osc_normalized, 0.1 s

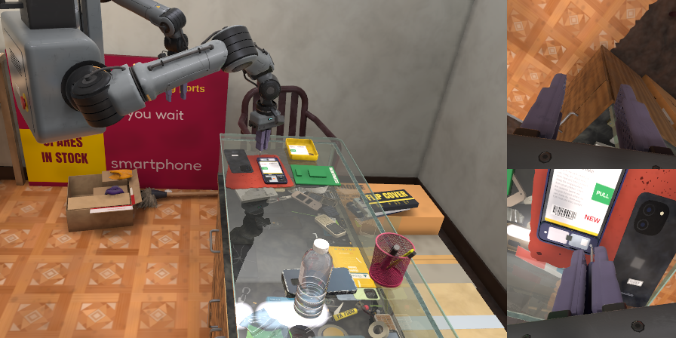R 590 -160 1024, -1 0 -100, -100 -7 1, 9. L 474 253 1061, 0 -1 -100, 100 0 0, 50. Base. Camera -258 -1244 1723, 52 69 -50, 82 -56 9

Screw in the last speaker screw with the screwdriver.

[0.003, 0.005, 0.001, 0.005, -0.009, 0.340, 1.00, 0.000, 0.000, 0.000, 0.000, 0.000, 0.000, -0.07, 0.000, 0.000, 0.000]
